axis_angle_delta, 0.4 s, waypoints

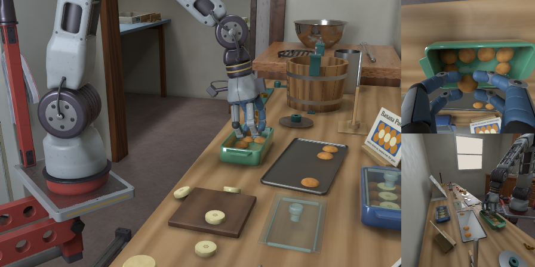R 645 -318 53, 13 -19 -97, 84 55 0, 18, tips 18 -18 130, 18 16 130, -18 17 131, -18 -18 131. Base. Camera -67 -1044 422, 57 75 -34, 79 -61 -1

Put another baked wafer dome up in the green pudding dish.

position: 0.1 -0.3 -3.0; rotation: 0.71 0.71 -0.04 0.5; gripper: 1.7; thumb: 0.0 0.0 0.0; index: 0.0 -0.1 -0.1; middle: 0.0 -0.2 -0.1; ring: 0.0 0.3 -0.1
base: 0.0 0.0 0.0
